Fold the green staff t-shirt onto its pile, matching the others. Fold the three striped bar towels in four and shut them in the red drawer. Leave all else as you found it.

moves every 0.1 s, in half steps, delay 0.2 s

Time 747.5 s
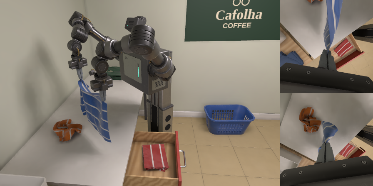C527 R395624555500600500578500563002e388538616 L445628488497600505582500557002e501539457

L504492495495498496500
R500502500
hold
hold
L498500501
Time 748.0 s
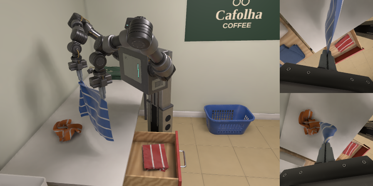C527 R395626556500600500581500558002e387539616 L445626487500600500581500558002e500536460

hold
hold
hold
hold
hold
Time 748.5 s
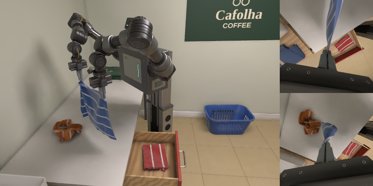C527 R395626556500600500581500559002e387539616 L445626487500600500581500558002e500536460

hold
hold
hold
hold
hold
